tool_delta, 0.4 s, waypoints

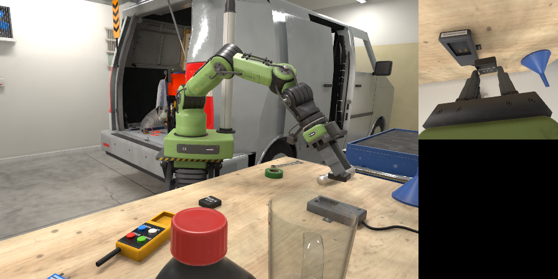R 348 213 693, 46 79 -41, 67 0 74, 41. Camera 1219, 0 21 98, 100 -2 0

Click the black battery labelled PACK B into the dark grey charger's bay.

R523439521506500508490
